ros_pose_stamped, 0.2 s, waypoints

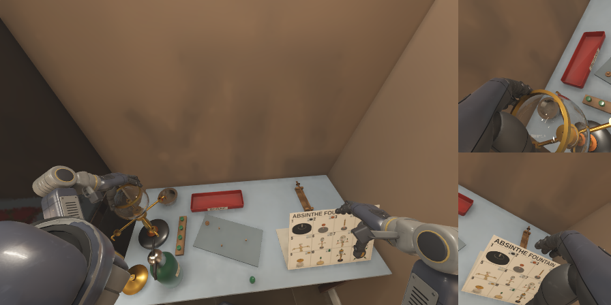R 402 -232 476, 0 0 -100, 98 20 0, 96, tips 15 -12 123, 21 106 124, 4 106 125, -13 107 122, -28 104 102. L 344 525 381, -1 0 -100, -98 19 1, 96, tips 15 13 123, 22 -107 123, 3 -106 125, -13 -102 121, -28 -101 104. Base. Head 18 43. Camera 110 26 959, 70 22 -68, 30 -95 0
right_pose: {position: {x: 0.4021, y: -0.2321, z: 0.4761}, orientation: {x: -0.633, y: -0.774, z: 0.000, w: 0.000}}
right_gripper: {position: 0.0960}
right_thumb: {thumb_x: 0.0150, thumb_y: -0.0120, thumb_z: 0.1231}
right_index: {index_x: 0.0211, index_y: 0.1057, index_z: 0.1242}
right_middle: {middle_x: 0.0040, middle_y: 0.1064, middle_z: 0.1253}
right_ring: {ring_x: -0.0125, ring_y: 0.1067, ring_z: 0.1216}
right_little: {little_x: -0.0281, little_y: 0.1044, little_z: 0.1022}
left_pose: {position: {x: 0.3439, y: 0.5250, z: 0.3807}, orientation: {x: 0.636, y: -0.772, z: -0.005, w: 0.003}}
left_gripper: {position: 0.0960}
left_thumb: {thumb_x: 0.0152, thumb_y: 0.0132, thumb_z: 0.1225}
left_index: {index_x: 0.0215, index_y: -0.1074, index_z: 0.1232}
left_middle: {middle_x: 0.0035, middle_y: -0.1057, middle_z: 0.1253}
left_ring: {ring_x: -0.0128, ring_y: -0.1017, ring_z: 0.1214}
left_little: {little_x: -0.0277, little_y: -0.1009, little_z: 0.1040}
base: {forward: 0.0000, left: 0.0000, turn_left: 0.000}
head: {pan: 0.308, tilt: 0.746}

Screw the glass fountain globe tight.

right_pose: {position: {x: 0.4025, y: -0.2317, z: 0.4761}, orientation: {x: -0.633, y: -0.774, z: 0.001, w: 0.000}}
right_index: {index_x: 0.0211, index_y: 0.1056, index_z: 0.1242}
right_ring: {ring_x: -0.0126, ring_y: 0.1067, ring_z: 0.1216}
left_pose: {position: {x: 0.3445, y: 0.5251, z: 0.3789}, orientation: {x: 0.454, y: -0.891, z: 0.001, w: 0.000}}
left_gripper: {position: 0.0893}
left_thumb: {thumb_x: 0.0147, thumb_y: -0.0231, thumb_z: 0.1266}
left_index: {index_x: 0.0205, index_y: -0.0877, index_z: 0.1276}
left_middle: {middle_x: 0.0039, middle_y: -0.0942, middle_z: 0.1264}
left_ring: {ring_x: -0.0119, ring_y: -0.0962, ring_z: 0.1223}
left_little: {little_x: -0.0278, little_y: -0.1012, little_z: 0.1038}
base: {forward: 0.0000, left: -0.0001, turn_left: 0.000}
